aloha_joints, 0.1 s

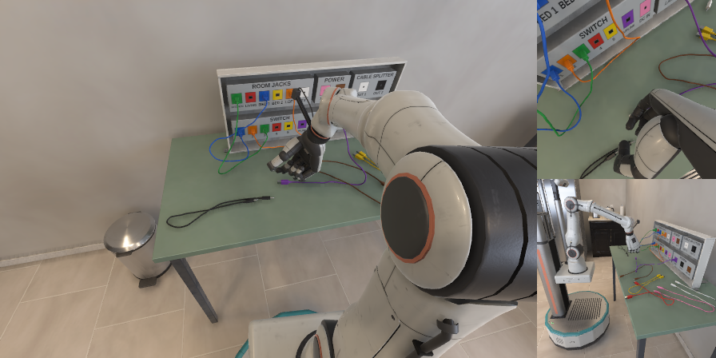R joints 8 0 111 4 70 24, 553 80 92, -12 77 -63, 53 -49 -69, 12, tips 24 42 155, 25 91 157, 9 61 105, -14 57 94, -30 55 84. Torso joints 313. Base. Camera 23 148 583, 71 -7 -70, -10 -100 0
[0.139, 0.005, 1.938, 0.075, 1.226, 0.419, 0.09, 0.024, 0.042, 0.155, 0.025, 0.091, 0.157, 0.009, 0.061, 0.105, -0.014, 0.057, 0.094, -0.030, 0.055, 0.084, 0.313, 0.000, 0.000, 0.000]

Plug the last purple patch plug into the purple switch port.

[0.146, -0.032, 1.978, 0.075, 1.140, 0.310, 0.09, 0.024, 0.043, 0.155, 0.024, 0.090, 0.157, 0.009, 0.062, 0.106, -0.014, 0.058, 0.094, -0.030, 0.055, 0.085, 0.312, 0.000, 0.000, -0.001]
